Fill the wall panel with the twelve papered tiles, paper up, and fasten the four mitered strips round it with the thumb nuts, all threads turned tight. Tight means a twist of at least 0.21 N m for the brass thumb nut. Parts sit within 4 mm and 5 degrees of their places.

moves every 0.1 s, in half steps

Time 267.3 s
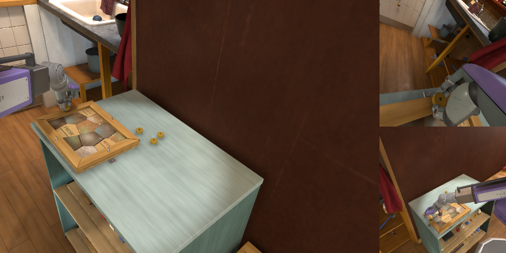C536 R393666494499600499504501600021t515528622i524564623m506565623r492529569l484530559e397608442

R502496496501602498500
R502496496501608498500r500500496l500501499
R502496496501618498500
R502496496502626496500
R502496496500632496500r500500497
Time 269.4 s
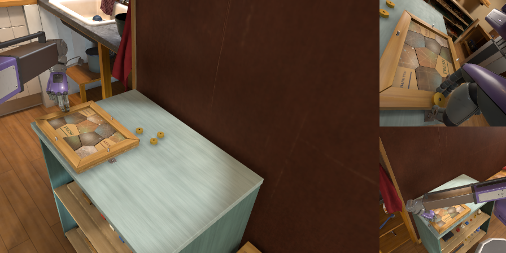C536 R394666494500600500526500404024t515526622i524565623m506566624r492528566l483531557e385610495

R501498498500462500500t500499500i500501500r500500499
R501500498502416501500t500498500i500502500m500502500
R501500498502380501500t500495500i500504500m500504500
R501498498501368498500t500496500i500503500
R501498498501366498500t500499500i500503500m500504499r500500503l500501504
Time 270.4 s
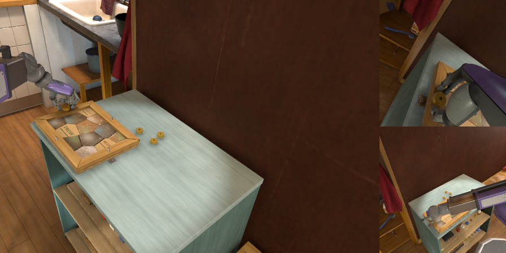C536 R393666494500600499582501558033t515523622i524571623m507572623r492530573l482532565e375609454

R502496496502374501500r500501503l500501503
R501496498504386502500r500501503
R501496498504396500500r500501503
R503496499504402502500l500500502
R503496499504402502500l500500503
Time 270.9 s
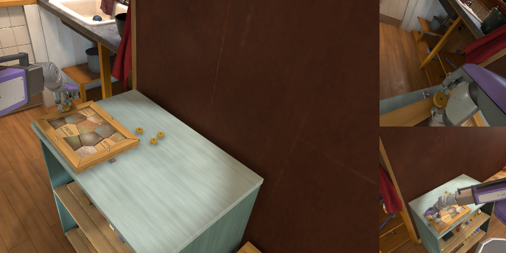C536 R393666494500600499503501600033t515524622i524571623m507572623r492531578l482533569e394608442

R503498499502402501500
R503498499502396501500
R502498501501388503500
R502496501501378503500
R500498500501370503500
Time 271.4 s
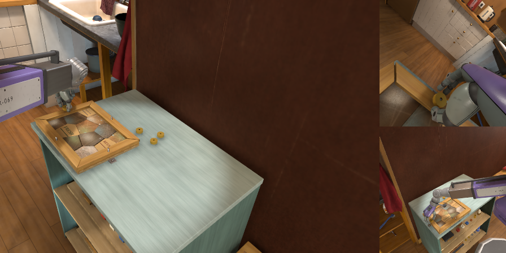C536 R393666494501600500421501561033t515524622i524571623m507572623r492531578l482532570e412609453

R501496498501368503500
R503498499499368502500
R503498499497366501500
R503498499497368501500
R503496499498366499500
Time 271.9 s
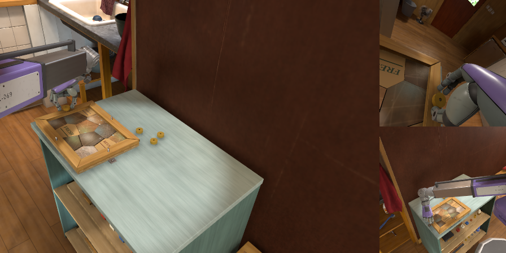C536 R393666494500600501410500455033t515524622i524571623m507572623r492531578l482532570e415610482

R501498498498368499500
R501498498498366499500
R501498498498376499500
R501496498498418499500
R500498500498464499500
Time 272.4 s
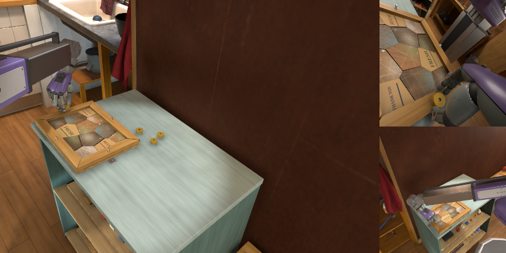C536 R393666494499600500481500402033t515524622i524571623m507572623r492531578l482532570e396610496

hold
hold
hold
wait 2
R502500496
hold
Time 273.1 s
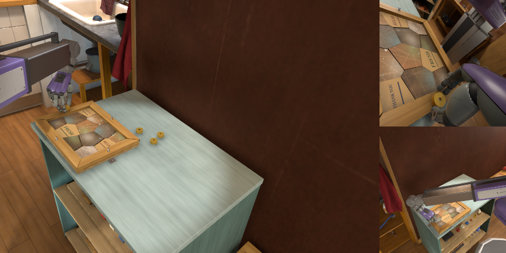C536 R393666494500600500482500402033t515524622i524571623m507572623r492531578l482532570e395610497

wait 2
Rt500502500m500498500
R501498498500502500500t500505500i500497500m500495500
hold
R501498498500502500500t499500500i500497500m500495500
R501498498500502500500t500499500i500497500m500495500
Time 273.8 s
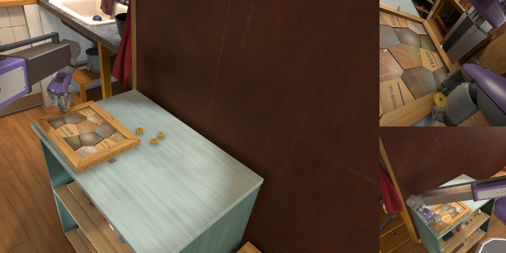C536 R394666494500600500481500402027t515525622i524568623m507566623r492531578l482532570e395610497

R501498498500510500500i500497500m500495500
R499498497501546498500i500497500m500495500
R499500497501588498500i500497500m499500500
R501498498500612500500i500497500m500501500
R500498500501620503500i500497500
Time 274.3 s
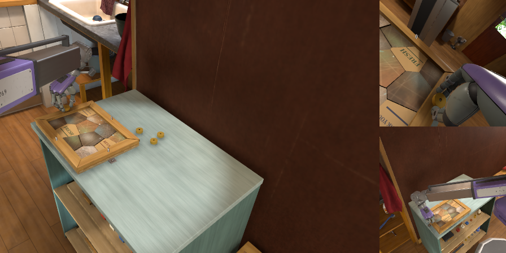C536 R393666493501600500430500429026t515524622i524564623m506565624r492531578l482532570e406610493

R500498500501618503500i500496500
R500498500502620501500t501509498i499498499m500495498r500500499l501500500
R500498500502620501500t502521494i498492498m499489496r500499496l501499497
R500498500502620501500t504531488i497487496m499483493l502499496
R500496500502620501500t504531486i498485495m499483492r500499496
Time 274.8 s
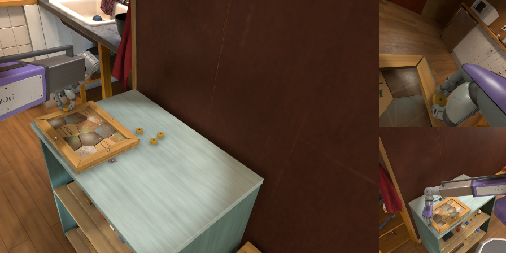C536 R393666494501600499402501522020t516528622i523562623m506563623r492530575l482531567e417610470

R500496500503620499500t503532486i498484495m499482492r500499496l502500496
R501496498504620500500r500499496l501499496
R501496498504618500500r500499496
R503496499503612499500r500499496l501499496
R503496499503606499500r500499496l501500496
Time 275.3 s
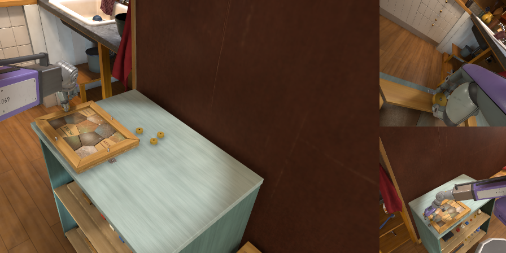C536 R393666494500600499466501594019t515529622i524562623m507564623r492529570l483530561e407609447

R501498498501600498500
R501498498501596498500m499481491r500499496l500500497
R501496498501598498500t503530486r500499496
R501496498502604496500
R503496499502604496500
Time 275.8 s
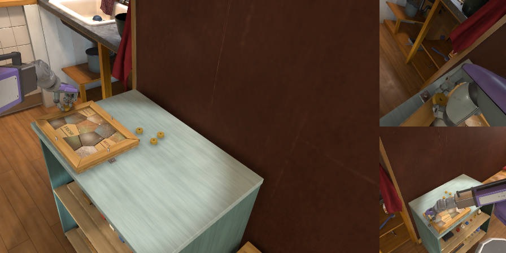C536 R393666494499600500548501588019t515529622i524562623m509564623r492528566l483530557e388609443

R503496499502590496500m496480491r500501498l501501499
R503496499501572498500
R501496498499562497500
R503496497498560499500r499501498
R502496496498558499500t503527489i497487496m501484493
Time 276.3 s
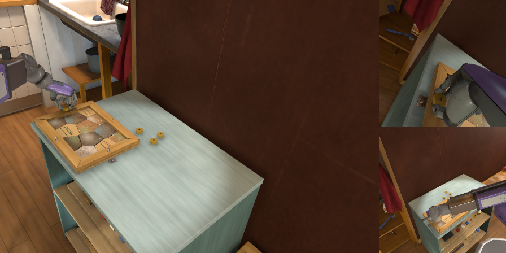C536 R394666494500600500590500545018t515529622i524562623m503562623r492529564l484531556e375609453

R503496499500556500500t503523491i497488497m502487494
R501496498500556500500t502522492i497489497m502488495l500500501
R501496498500558500500
R501496498498558499500t502525490i498487496m500485494
R501496498498556499500t502522491i498489497m500487494
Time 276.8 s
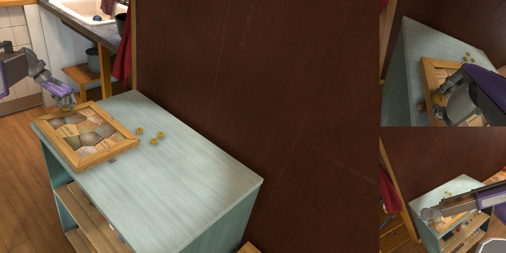C536 R394666494500600500600500497019t515528622i524562623m505563623r492529564l483531556e371610465

R501496498500556500500
R502496496500558500500
R501496498500558500500
R501496498499556502500
R501496498499556502500
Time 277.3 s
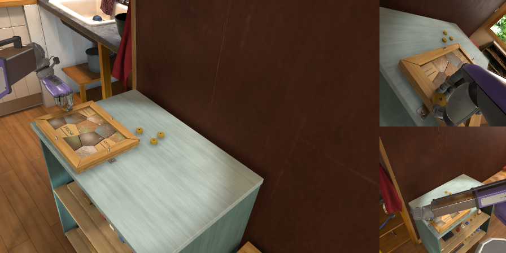C536 R394666494500600500587500450019t515528622i524562623m505563623r492529564l483531556e371610478

R502496496500558500500
R501496498500558500500
R501496498500558500500
R501496498499556502500
R502496496500556500500t502524491i497488496m500486494
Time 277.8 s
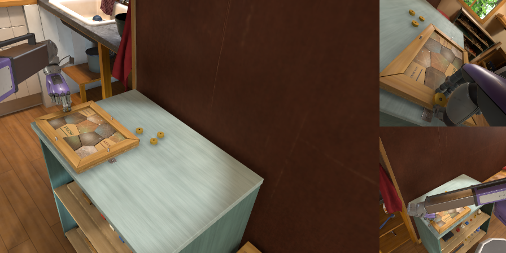C536 R394666494500600500553500415019t514528622i524562623m505563623r492529564l483531556e378610490

R502496496500558500500t502522492i497489497
R499496497500554500500t503522492
R499496497499534502500t504526490i498488497m500485494
Rt504523492i498489497m501487495
hold
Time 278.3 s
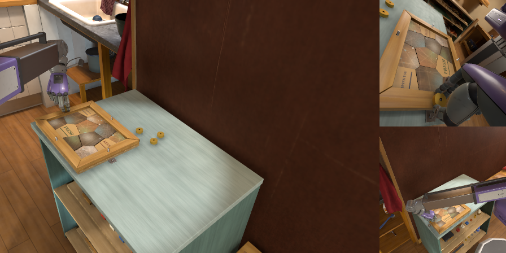C536 R394666494500600500525500403019t514528622i524561623m506563623r492529564l483531556e385611495

Rm501487494
Rt503522492i498491497m500487494
Rt501511497i499496499m500494498r500500499
R498496499t500501500i500501500m499500500r500500501l499500500
R498496499502498501500t500499500m499500500r499500500l499500500
Ri500501500m500501500r500500499l501500500
R501496498500496500500t500499500r500500499l501500500
Rt500499499i499501500m500501499
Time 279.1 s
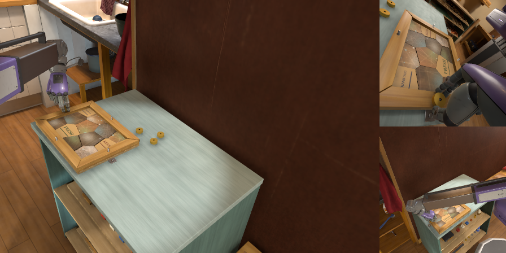C536 R394666494500600500527500404024t514526622i525563623m506565624r492529564l483531556e385610494

R500498500500468500500t500495499i500508500m500506499r500500501l500500502
R500498500500422500500t501495500i499508500m500509499r500500503l500500508
R499498497501384498500t501497500i499509499m500506499r500501509l500499508
R499496497501370498500t501500501i499503500m500502500l500500506
R501496498501368498500t501502500m500499500l500501507
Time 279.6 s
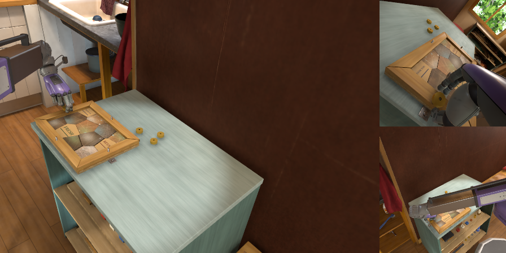C536 R394666494500600500581500441036t514521622i523573623m506573623r492530572l482530563e373610483

R503496499500370500500r499501503
R501498498501368498500r499501503l500502506
R501498498503368499500r500501503l500501503
R499496497503400499500r500501503l500501502
R502496496503448499500l500500502
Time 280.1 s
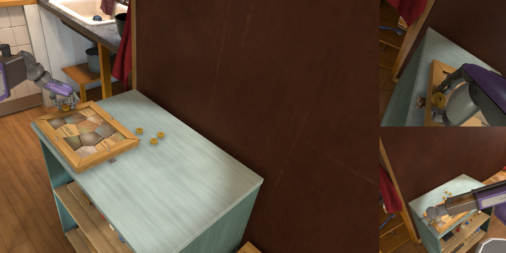C536 R394666494500600499591500540034t515523622i523572623m506572623r492531577l482532569e374609455

hold
hold
Ri501498500
Rt500503500i501495500m500496500
R502498501501502503500t500504500i500493500m500495500
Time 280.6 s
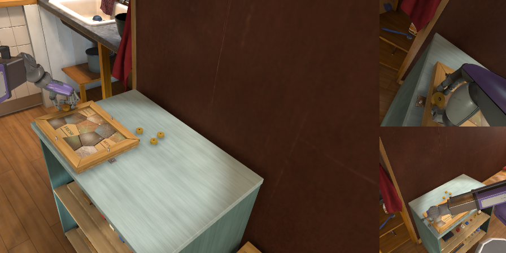C536 R394666494500600500588500547030t515524622i524569623m506570623r491532578l481532571e375609453

R502498501499504502500t500504500i500493500m500495500
R500498500500504500500t500504500i500493499m500495500
Rt500499500i500493499m500495500
R501498498500506500500i500499500m500495500
R501498498500524500500t501506499i499498500m500498499r500500499
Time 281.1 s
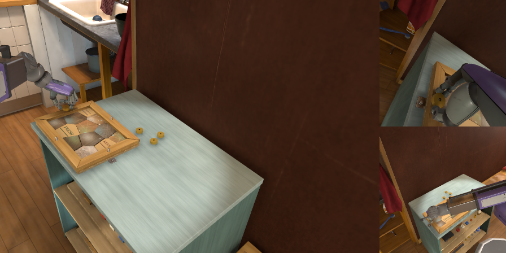C536 R394666494500600500591500542024t515525622i524563623m506564623r491532578l481532571e375609454

R501498498500544500500t502519494i498491498m500492496r500499496l501500497
R501498498500554500500t503529489i497485496m499487494l502499496
R502498496500556500500t503522492i498488497m499488495r500499496
R502498496500556500500t503523492i498488497m499487495r500499496l502500496
R502498496500558500500r500499496l502500496
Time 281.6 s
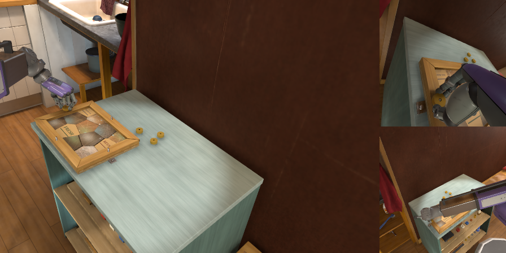C536 R394666494500600501600500498020t514528622i524561623m506564623r492530574l483531565e371609465

R502498496500558500500r500499496
R500498496499558502500t505523491r500499496l501499496
R500498496497558501500t506527489i497488496m500486494r500499496l500499496
R500498496497558501500t507529488i497486496m500485494r500499496
R502498496500556500500t508532486i496484495m500484493r500499496l500500497
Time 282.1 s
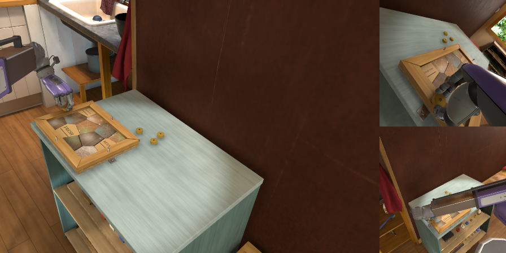C536 R394666494500600500587500451019t512529621i525561623m506564623r492529569l483530559e372610478

R502498496500558500500r500500496
R500498496499558502500m499483492r500500496
R500498496499558502500t511532485l501501499
R498498495499558502500
R498498495499558502500t514532485r500500497
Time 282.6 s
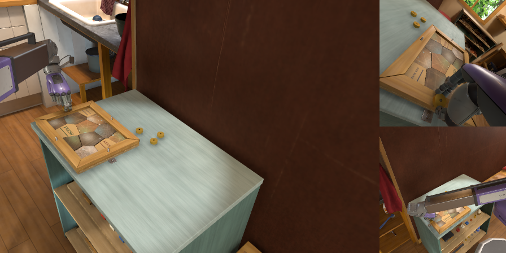C536 R394666494500600500554500416018t508529621i524561623m507563623r492529565l483531557e378610489

R498498495499544502500
R499498497500530500500t516532485i497483494
R501498498500522500500
R501498498499520502500t518532485
R501498498499520502500
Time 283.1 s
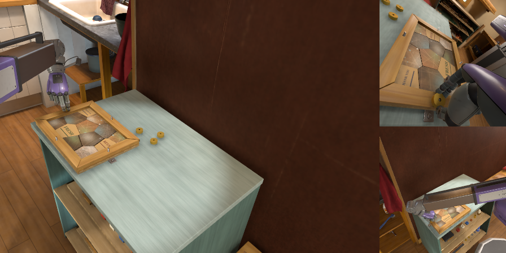C536 R394666493500600500533500405017t507530621i524561622m507563622r492529564l483531556e383610493

R501498498502520501500t520532484l500500501
R501498498502514501500
hold
R501498498500498500500t521533483i497482494
hold
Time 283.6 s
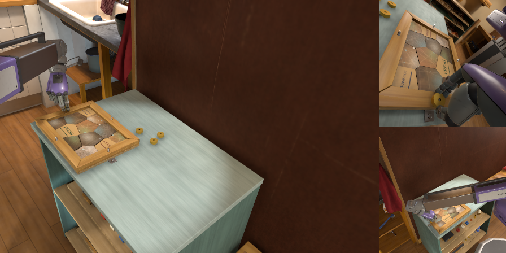C536 R393666493500600500528500404017t508530621i525561622m507563622r492528564l483531556e384610494

hold
Rt521533484
hold
Rt515524491i496486496m498488495
Rt505507498i499496499m499497499r500500499
Rt499500500i500501500m500501500r500500501l501500500
Rt500499500r500500499l500500499
Ri500501500m501501500r500500499l499500500
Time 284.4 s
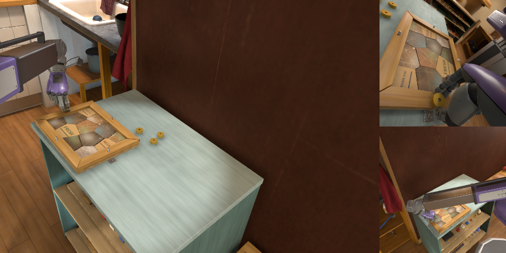C536 R394666493500600500528500404021t507527621i526563623m507564623r492528564l483531556e384610494

Rt502500500i500501500m501501500r500500499l500500501
Rt503498500i500504500m501504500l500500501
Rt505494500i500508500m500508500r500500503l500500502
Rt508491500i499511500m499510500r499501509l501499506
Rt508493500i499508500m499506500l501499508
Rt504498500i498504500r499502509l500502509
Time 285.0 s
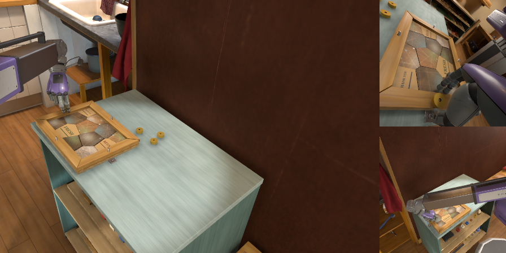C536 R394666493500600500527500404039t514520621i525573623m507574623r492529571l483530561e384610494

Rm499500500l499502508
hold
Rt499502500r500501502l500500504
Rl500501502
R501496498r500501501l500501502
hold
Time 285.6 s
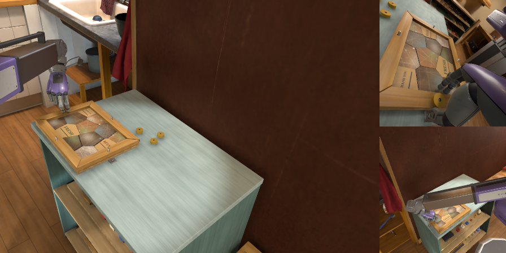C536 R394666493500600500527500404038t515521621i524574623m506574623r491531578l482532570e384610494

hold
hold
R503476497504496502500t500499500i500501500
R513456495506488502500t501504500i500498500m500498500r500499498l501500500
R544454488502464501500t500500501i500499500m500499500r500499500
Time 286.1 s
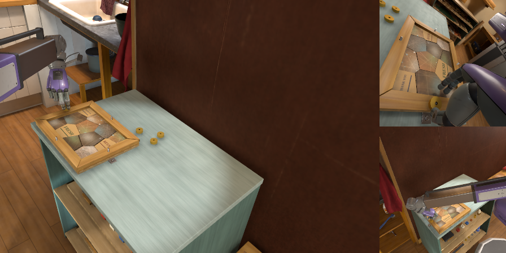C536 R395660493499600502533503406036t515522621i524573623m506573623r491531578l482532570e385606492

R577472483497440497500t500503500m500499500r500499499
R602488476497420497500t500499500m500501500r499500500l500500501
R613494475499412497500t500499500i500501500r500500499
R618498473499408497500
R618498473499406497500
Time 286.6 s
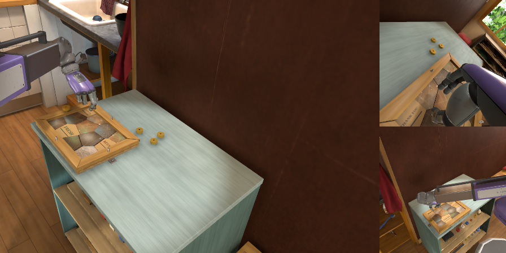C536 R421658488499600500586501449037t515522622i524574623m506574623r491531578l482532570e395603476

R619498471501406498500
R618498473501406498500
R618498473501406498500
R618498473503406499500
R617500472503408499500
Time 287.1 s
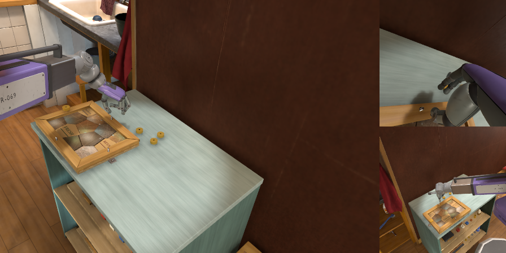C536 R450658482499600499597502526037t515522622i524574623m506574623r491531578l482532570e417602450

R617500470503406499500
R614500473503410499500
R611498474503414499500
R609498475503416499500
R609500475504418500500
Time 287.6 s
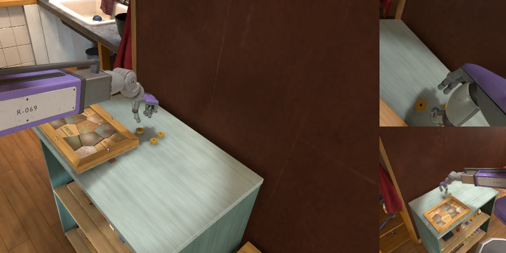C536 R477659476499600498553502585037t515522622i524574623m506574623r491531578l482532570e450602431

R596510480504428500500
R579522484504440500500
R551534487503460499500
R528536490501478498500
R511526494501490498500
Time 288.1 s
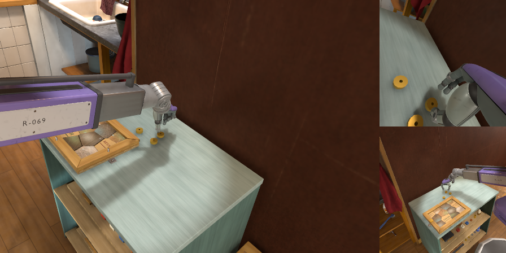C536 R492666473500600500517500598037t515522622i524574623m506574623r491531578l482532570e475608426

R503510497
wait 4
R499498497
hold
hold
R499496497
hold
hold
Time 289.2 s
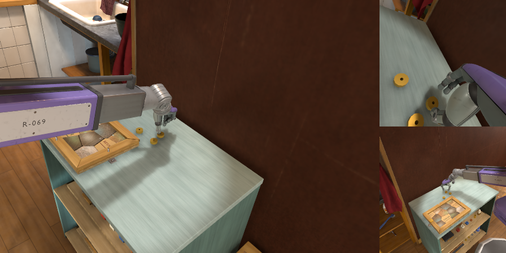C536 R492666473500600500517499599037t515522622i524574623m506574623r491531578l482532570e475609426

R501520498
R500540500499500502500
R500544500
R501528498
R499512497
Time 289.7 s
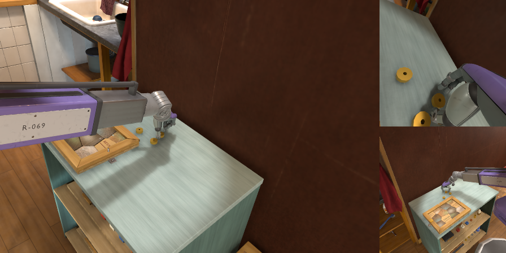C536 R492673473499600500517500599037t515522622i524574623m506574623r491531578l482532570e476615426

hold
R499500497
R501498498
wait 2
Rt500502500i500499500m500499500
Rt500505500i500496500m500495500
